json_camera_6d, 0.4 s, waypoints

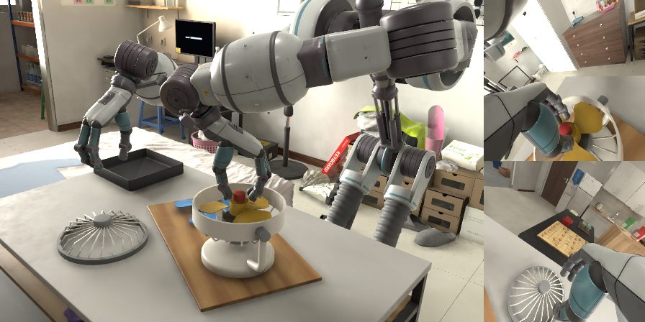R -324 -8 1079, -3 94 35, -64 26 -73, 57, tips 21 19 153, 34 96 155, 9 96 154. L -3 66 970, -2 93 36, -99 3 -14, 33, tips 22 -31 153, 34 -84 155, 9 -84 154. Camera 586, 3 -93 -36
{"right": {"position": [-0.324, -0.008, 1.079], "rotation": [0.771, 0.242, -0.589, -0.636, 0.257, -0.728], "gripper": 0.057, "thumb": [0.021, 0.019, 0.153], "index": [0.034, 0.096, 0.155], "middle": [0.009, 0.096, 0.154]}, "left": {"position": [-0.003, 0.066, 0.970], "rotation": [0.138, 0.359, -0.923, -0.990, 0.027, -0.137], "gripper": 0.033, "thumb": [0.022, -0.031, 0.153], "index": [0.034, -0.084, 0.155], "middle": [0.009, -0.084, 0.154]}}

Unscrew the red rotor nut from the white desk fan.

{"right": {"position": [-0.324, -0.009, 1.080], "rotation": [0.771, 0.242, -0.589, -0.636, 0.256, -0.728], "gripper": 0.057, "thumb": [0.021, 0.019, 0.153], "index": [0.034, 0.096, 0.155], "middle": [0.009, 0.096, 0.154]}, "left": {"position": [-0.005, 0.065, 0.970], "rotation": [0.140, 0.353, -0.925, -0.990, 0.027, -0.140], "gripper": 0.033, "thumb": [0.021, -0.031, 0.153], "index": [0.034, -0.084, 0.155], "middle": [0.009, -0.084, 0.154]}}
